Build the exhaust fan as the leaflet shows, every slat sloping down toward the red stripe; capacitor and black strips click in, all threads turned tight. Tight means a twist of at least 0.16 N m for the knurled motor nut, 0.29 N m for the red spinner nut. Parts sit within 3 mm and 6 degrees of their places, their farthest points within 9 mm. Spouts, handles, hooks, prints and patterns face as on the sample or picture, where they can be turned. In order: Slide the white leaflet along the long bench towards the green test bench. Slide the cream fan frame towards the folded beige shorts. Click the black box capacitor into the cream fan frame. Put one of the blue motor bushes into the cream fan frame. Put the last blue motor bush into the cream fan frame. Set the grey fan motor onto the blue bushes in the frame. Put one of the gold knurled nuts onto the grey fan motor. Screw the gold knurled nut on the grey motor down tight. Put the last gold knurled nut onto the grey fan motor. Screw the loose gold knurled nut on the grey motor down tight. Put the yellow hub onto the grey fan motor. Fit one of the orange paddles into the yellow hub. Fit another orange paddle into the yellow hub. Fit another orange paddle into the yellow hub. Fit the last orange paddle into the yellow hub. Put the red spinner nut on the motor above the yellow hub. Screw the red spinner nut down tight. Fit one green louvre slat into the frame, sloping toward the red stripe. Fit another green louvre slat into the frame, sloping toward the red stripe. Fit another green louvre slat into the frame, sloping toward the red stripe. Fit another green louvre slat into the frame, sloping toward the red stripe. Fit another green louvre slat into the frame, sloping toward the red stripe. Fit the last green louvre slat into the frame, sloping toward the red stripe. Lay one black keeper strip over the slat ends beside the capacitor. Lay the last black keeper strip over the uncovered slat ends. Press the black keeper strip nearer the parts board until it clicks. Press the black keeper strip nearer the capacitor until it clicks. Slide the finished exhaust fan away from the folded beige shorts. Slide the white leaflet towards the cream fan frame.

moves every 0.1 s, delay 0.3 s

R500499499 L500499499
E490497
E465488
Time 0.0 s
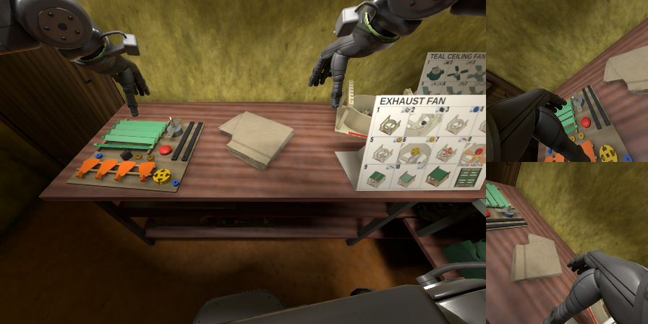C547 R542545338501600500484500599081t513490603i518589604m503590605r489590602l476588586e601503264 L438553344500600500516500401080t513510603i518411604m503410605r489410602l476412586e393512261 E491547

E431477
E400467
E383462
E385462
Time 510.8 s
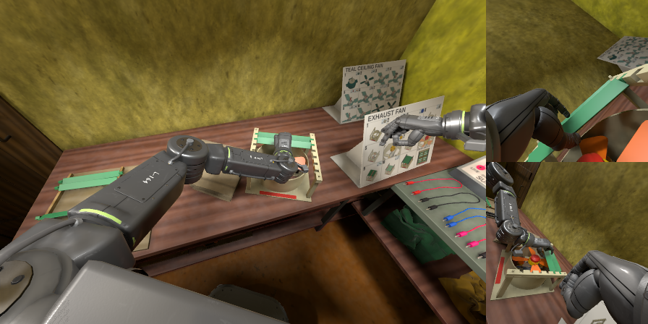C549 R600586339473595513440473575000t518537568i515540604m505536563r492534556l482532550e623552244 L541621379510572569488569429019t513482605i513439606m506462554r492465548l482466544e463579318 E514549

L466464492495497501500m500501506r500501503l500501502e466478508
L446476490497496500500i500501500r500500502l500500501e452483506
L432491488498496500500m499500503r500500502l500500501e441482503
L425501487498496500500m499500502r500500502e438476499
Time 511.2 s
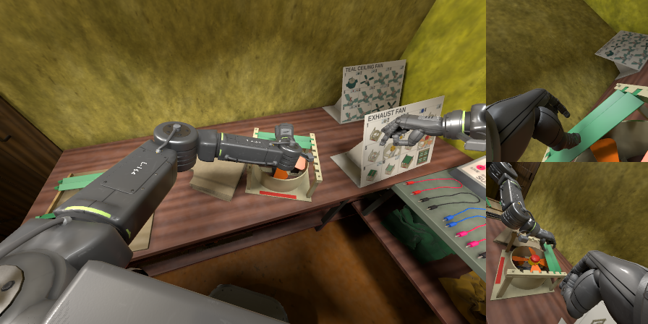C549 R600586339473595513440473575000t518537568i515540604m505536563r492534556l482532550e623552244 L540612377509580559488559420018t513482605i513439606m506463556r492465549l482466545e458570321 E514549

L423507486l500500502e440473495
L423510486498496501500r500500502e439479490
L423511486498496501500r500501502l501501503e437490484
L423511486497496500500r500500501e436497478
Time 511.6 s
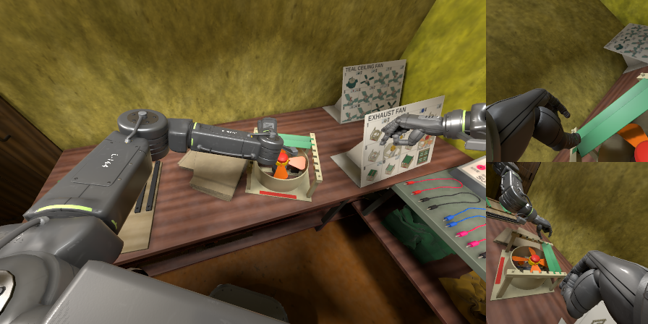C549 R600585339473595513440473575000t518537568i515540604m505536563r492534556l482532550e623552244 L520605373506583556491556418018t513482605i513439606m505464561r492465553l482466547e441564322 E514549

L423511486497496500500r500500501l500500501e437499473
L422511486498496500500e437500467
L423511486498496500500e439500462
L423511486498497500500e441500456
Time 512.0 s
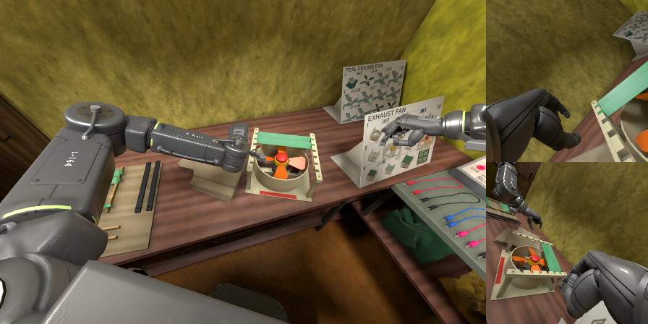C549 R600586339473595513440473575000t518537568i515540604m505536563r492534556l482532550e623552244 L496608369504584555494555416018t513482605i513439606m505464562r492466555l482467550e421559318 E514549

L424511485498497500500e444500451
L424511485498497500500e448501446
L424510486498496500500e453500443
L424510486498496500500
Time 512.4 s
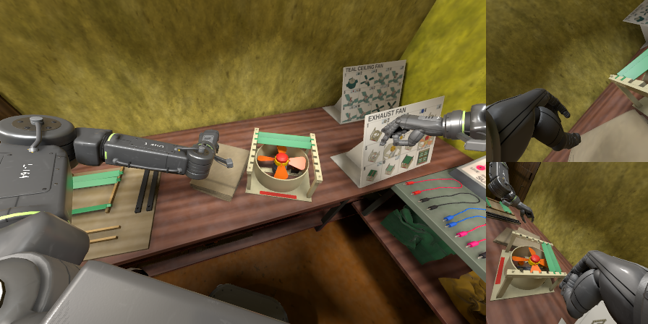C549 R600586339473595513440473575000t518537568i515540604m505536563r492534556l482532550e624552244 L471612365502585553497553415018t513482605i513439606m505464562r492466555l482467550e400559306 E514549

L424510486498496500500
L425510485498497500500
L425510485499497500500
L425510486498496501500
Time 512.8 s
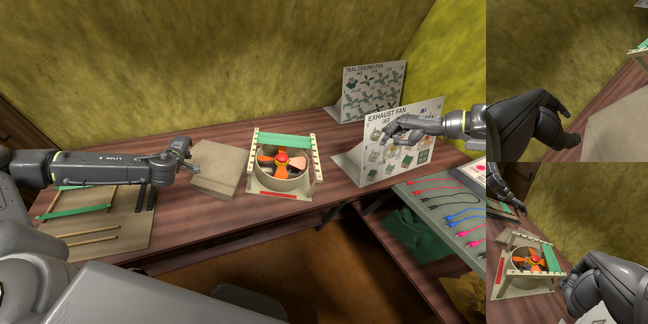C549 R600585339473595513440473575000t518537568i515540604m505536563r492534556l482532550e624552244 L447615361500586551500551414018t513482605i513439606m505464562r492466555l482467550e384558288 E514549

L425510486
L425509486498496500500e491500450
L425510485e493500452
L425509485498496500500e496501459
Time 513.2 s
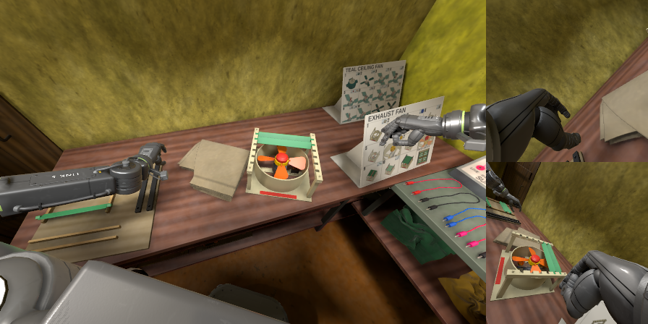C549 R600586339473595513440473575000t518537568i515540604m505536563r492534556l482532550e624552244 L422619356498587549503549413018t513482605i513439606m505464562r492466555l482467550e375558267 E514549

L425510485498496500500
L425510486498496500500
L425510486499497500500
L425509486499497500500
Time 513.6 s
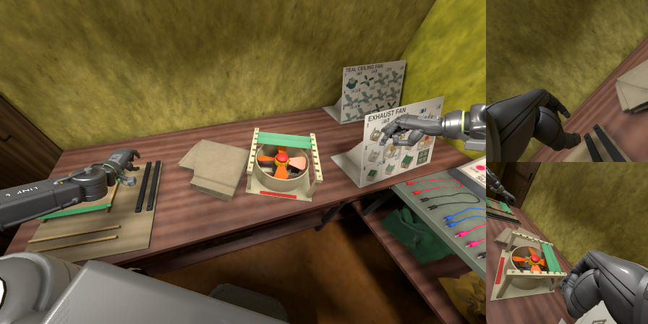C549 R600585339473595513440473575000t518537568i515540604m505536563r492534556l482532550e624552244 L398622352497588547506547412018t513482605i513439606m505464562r492466555l482467550e372558252 E514549

L425510485498496500500
L426511485498496500500
L427513485498496500500
L433517487498496500500
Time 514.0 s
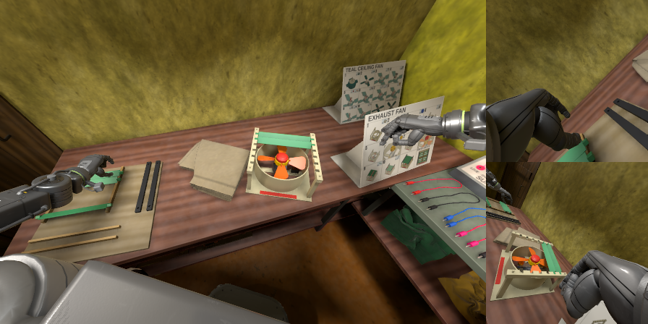C549 R600585339473595513440473575000t518537568i515540604m505536563r492534556l482532550e624552244 L373625348495589546510546412018t513482605i513439606m505464562r492466555l482467550e372560243 E514549

L449525490
L467530495499497500500
L484528500e510538509
L494523503e512538506
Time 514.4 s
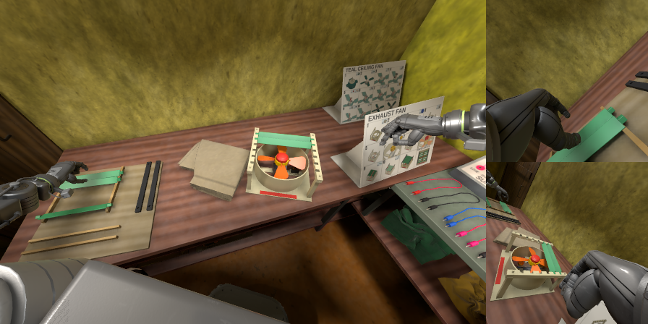C549 R600585339473595513440473575000t518537568i515540604m505536563r492534556l482532550e624552245 L352629344494590544513544411018t513482605i513439606m505464562r492466555l482467550e373568240 E514549

L499515503e510529504
Le506516503
hold
hold
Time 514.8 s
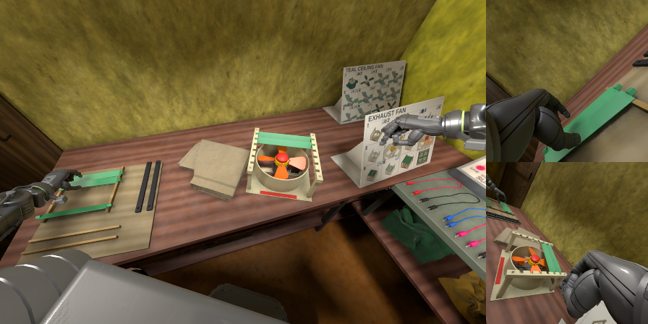C549 R600585339473595513440473575000t518537568i515540604m505536563r492534556l482532550e624552244 L341639343493590542515543411018t513482605i513439606m505464562r492466555l482467550e376580243 E514549

hold
hold
hold
hold
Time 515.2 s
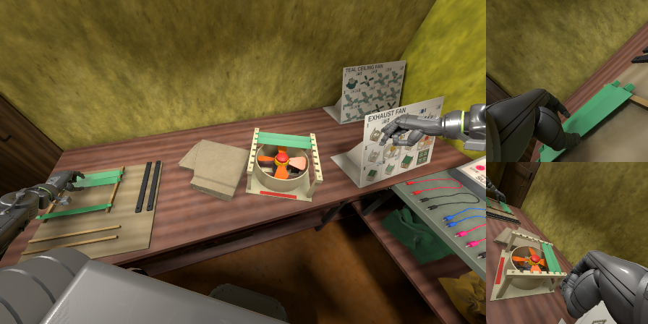C549 R600586339473595513440473575000t518537568i515540604m505536563r492534556l482532550e624552244 L341641344493590542516543411018t513482605i513439606m505464562r492466555l482467550e378584243 E514549

hold
L501499499
hold
hold
L501498499
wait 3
L499502501e506514502
L499508504e512528506
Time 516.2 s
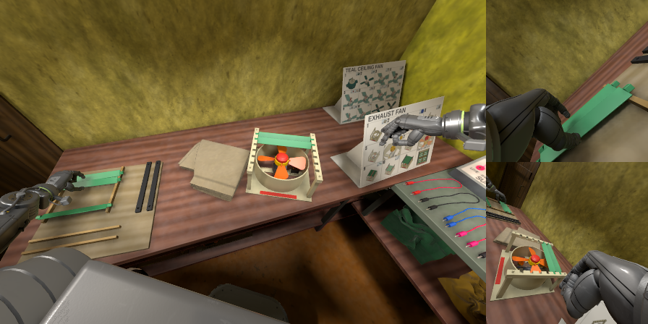C549 R600586339473595513440473575000t518537568i515540604m505536563r492534556l482532550e624552244 L341641344493590542516543411018t513482605i513439606m505464562r492466555l482467550e377584243 E514549

L499513505e515533509
L500515506e514528512
L500514505e512521512
L500511505500501501500e510516512
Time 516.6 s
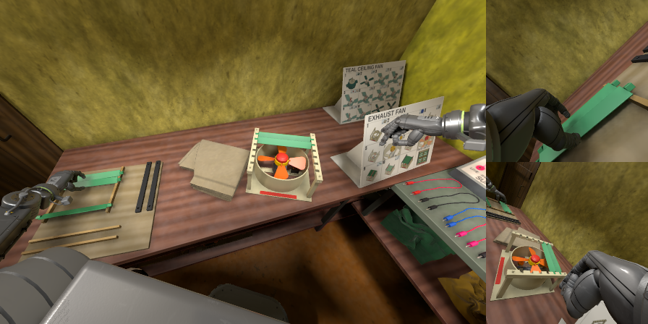C549 R600585339473595513440473575000t518537568i515540604m505536563r492534556l482532550e624552245 L341642345493590542516543411018t513482605i513439606m505464562r492466555l482467550e379587244 E514549

L500507503e507511508
hold
L500501500500500500500
L500499499
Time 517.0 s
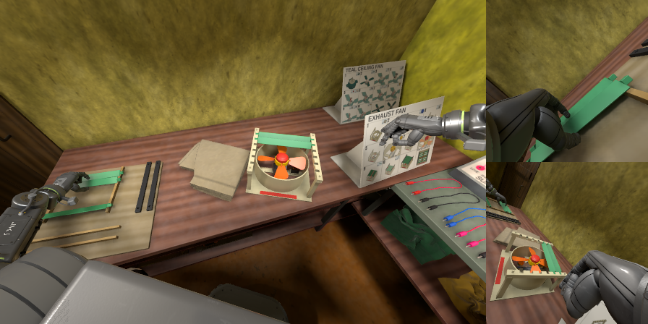C549 R600586339473595513440473575000t518537568i515540604m505536563r492534556l482532550e624552244 L341647347493590542515543411018t513482605i513439606m505464562r492466555l482467550e383595247 E514549

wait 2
L500499499
L500500499t500496500i500504500
Lt500494500i500506500
Lt500494500i500506500
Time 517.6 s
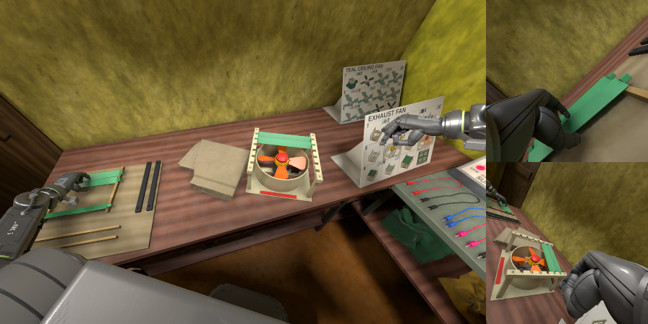C549 R600585339473595513440473575000t518537568i515540604m505536563r492534556l482532550e624552244 L341647347493590542515543411018t513482605i513439606m505464562r492466555l482467550e384597248 E514549

Lt500497499i500503499
Lt501493498i501508498m500500499r500500499l501500499
Lt501492497i501509497m500500497r500500497l501500498
Lt501491498i501509498
L500499499m500500497r500500498l500500498
Lm500500497r500500498l500500498
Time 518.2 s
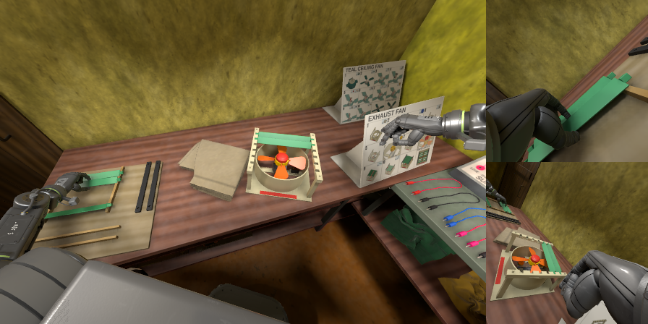C549 R600585339473595513440473575000t518537568i515540604m505536563r492534556l482532550e624552244 L341647347493590542515543411013t513479605i513442606m505464562r492466555l482467550e384597248 E514549

Lr500500498
Lt500492498m500500497r500500498l500500498
L500496499
L500490499m500499498r500500498l500499498
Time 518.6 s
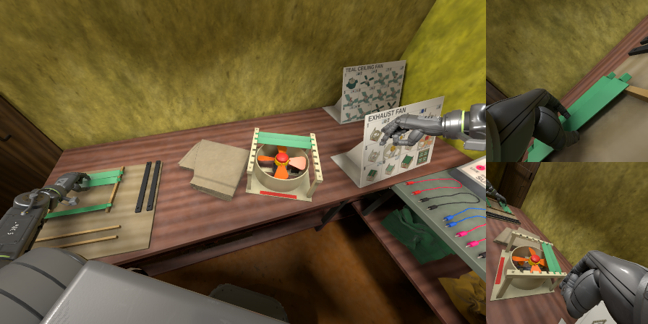C549 R600585339473595513440473575000t518537568i515540604m505536563r492534556l482532550e624552244 L341647347493590542515543411013t513479604i513443605m505464558r492466552l482467547e384597248 E514549

L500483499
L500478499
L506474500r499499499
L516470501500501500500
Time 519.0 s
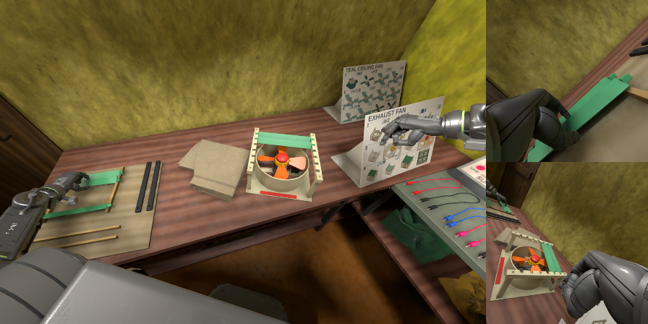C549 R600585339473595513440473575000t518537568i515540604m505536563r492534556l482532550e624552244 L341646347493590542515543411013t512479604i513443605m505463555r492466550l482466545e384596248 E514549

L524472502500502500500e484465487
L526480502e487468491
L525487502500502500500e490472495
L522492502e490472502
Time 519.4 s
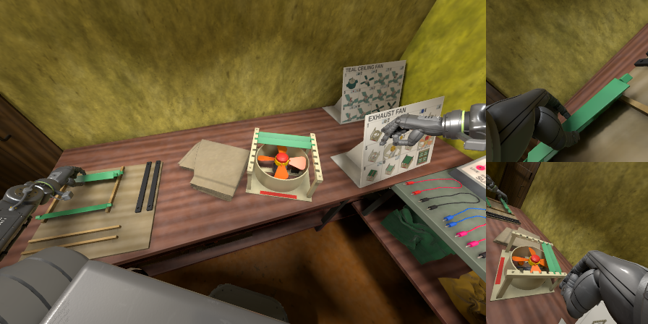C549 R600585339473595513440473575000t518537568i515540604m505536563r492534556l482532550e624552244 L342639347493590542515543411013t512479604i513443605m505463554r491465549l482466544e380589245 E514549

L520492502e490467504
L518491501500501500500e488451513
L521493502500502499500e490445520
L526495503500502499500e493449524
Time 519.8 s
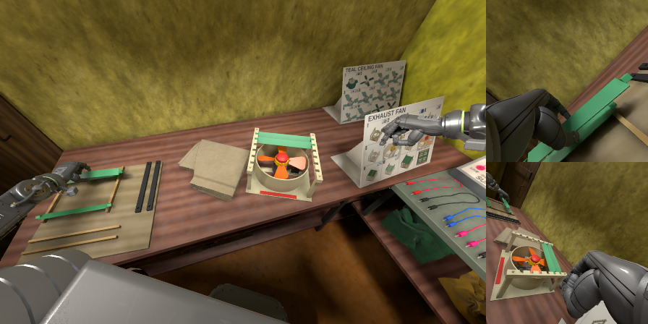C549 R600585339473595513440473575000t518537568i515540604m505536563r492534556l482532550e624552244 L350633348493591542513543410013t512479604i513443605m505463554r491465548l482466544e375578242 E514549

L542494505500502499500
L557491506500502500500
L569490506499503500500
L574489506498503500500
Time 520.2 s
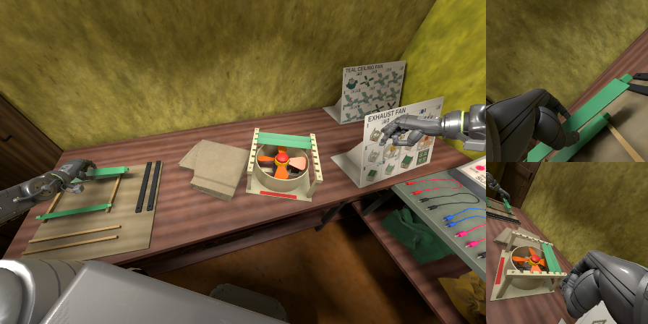C549 R600586339473595513440473575000t518537568i515540604m505536563r492534556l482532550e624552245 L357631349494590542512543410013t512479604i513443605m505463554r491465548l482466544e372563248 E514549

L576487507498503500500
L576486507498503500500
L576486507499503499500
L576486507499504499500
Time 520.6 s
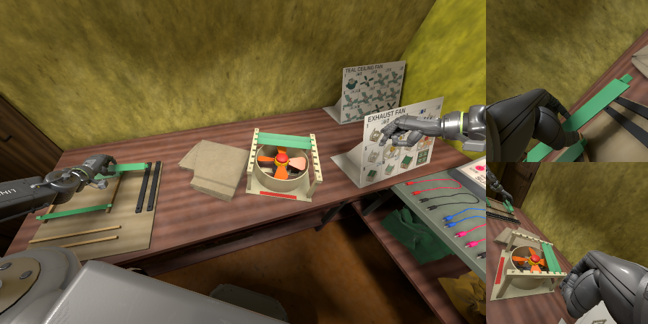C549 R600586339473595513440473575000t518537568i515540604m505536563r492534556l482532550e624552244 L376628352495590543509543410013t512479604i513443605m505463554r491465548l482466544e372552254 E514549

L576485507499504499500
L575485507499504500500
L575485508499504500500
L575485508
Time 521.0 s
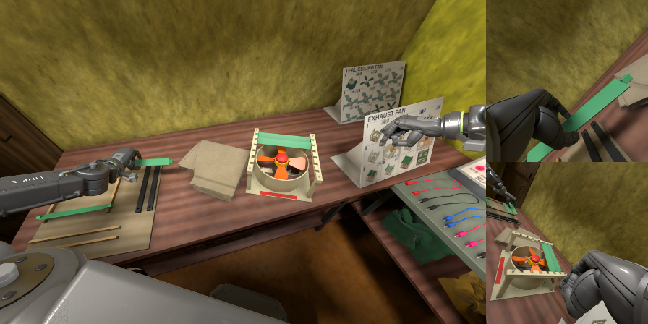C549 R600586339473595513440473575000t518537568i515540604m505536563r492534556l482532550e624552244 L404623355497591541506541409013t512479604i513443605m505463554r491465548l482466544e373552260 E514549

L576485508500504500500
L576485508500504500500
L576485508500504499500
L576485508500504499500
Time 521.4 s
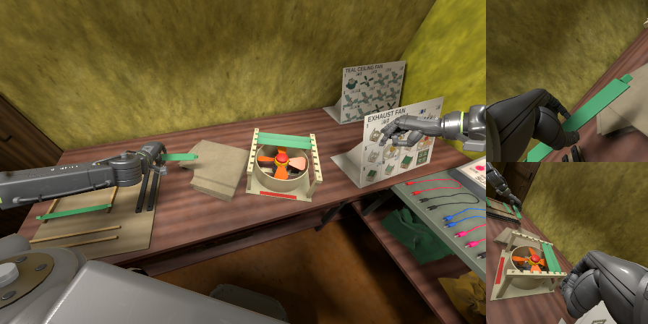C549 R600586339473595513440473575000t518537568i515540604m505536563r492534556l482532550e624552244 L428619358499591540503540409013t512479604i513443605m505463554r491465548l482466544e376558271 E514549

L575485508e541520555
L575484508500503500500e546515555
L575484508499504500500e552512553
L576484508499504500500e556511549
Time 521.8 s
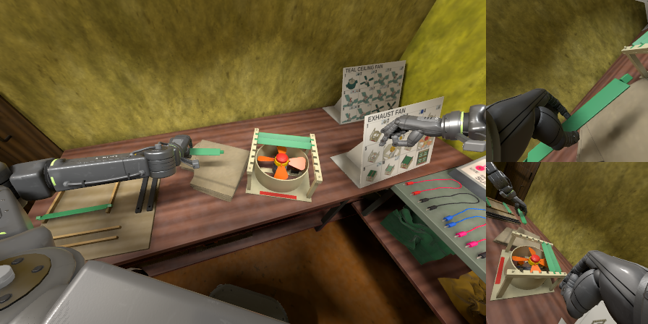C549 R600586339473595513440473575000t518537568i515540604m505536563r492534556l482532550e624552244 L453614361501592540499540408013t512479604i513443605m505463554r491465548l482466544e384566286 E514549

L576485508499504500500e562499548
L576485507500504500500e565478547
L575484507e568465543
L574483508500503500500e571462536
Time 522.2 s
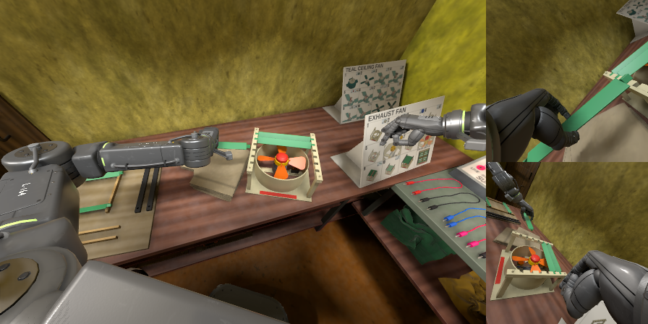C549 R600585339473595513440473575000t518537568i515540604m505536563r492534556l482532550e623552244 L474609363502592539496539408013t512479604i513443605m505463554r491465548l482466544e399571303 E514549

L574483508500503500500e573464528
Re499500502 L575484508499504500500e575459520
L575486508500504499500e578454512
L573490508500504499500e577465505
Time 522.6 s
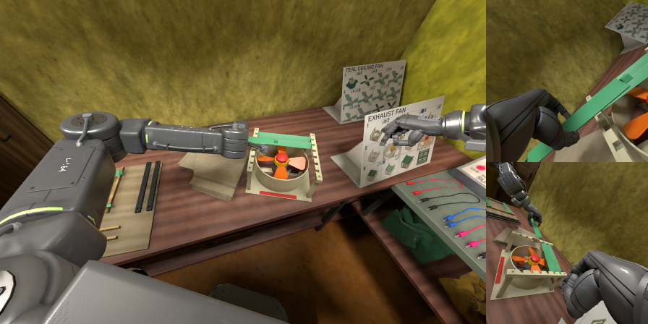C549 R600586339473595513440473575000t518537568i515540604m505536563r492534556l482532550e623552244 L502604366503592538492539408013t512479604i513443605m505463554r491465548l482466544e421563318 E514549

L567502507500504499500e569487500
L557516506499504499500
L537530504
L519538502500503499500
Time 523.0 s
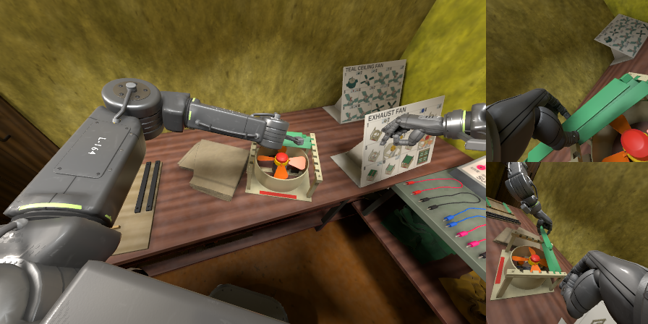C549 R600585339473595513440473575000t518537568i515540604m505536563r492534556l482532550e623551244 L524601369504592538489538408013t512479604i513443605m505463554r491465548l482466544e445549323 E514549

L505536500
L499528499
L498517498
hold
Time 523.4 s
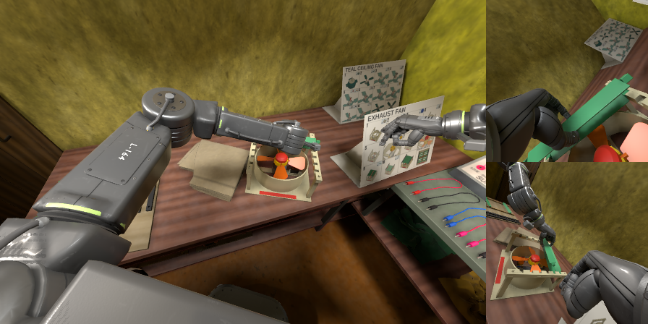C549 R600586339473595513440473575000t518537568i515540604m505536563r492534556l482532550e623551244 L539610371506593537485538408013t512479604i513443605m505463554r491465548l482466544e460553322 E514549

L499502499500500500500
Lt502492499r500499500
hold
hold
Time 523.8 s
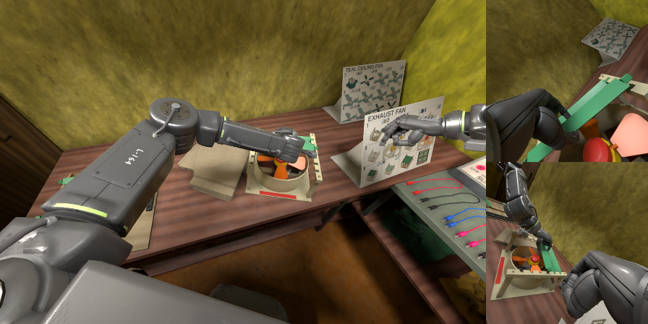C549 R600586339473595513440473575000t518537568i515540604m505536563r492534556l482532550e623551244 L540616371506593537485538409013t512479604i513443605m505463554r491465548l482466544e461559322 E514549

hold
hold
hold
L498500499t500491498
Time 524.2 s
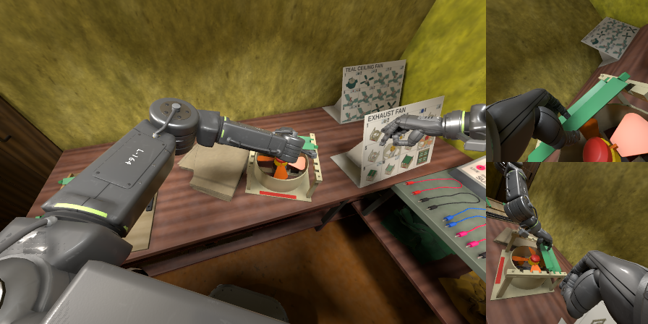C549 R600586339473595513440473575000t518537568i515540604m505536563r492534556l482532550e623551244 L539616371506593537485538409013t514479605i513443605m505463554r491464549l482466544e461559322 E514549

L497500499
Le502498500
hold
hold
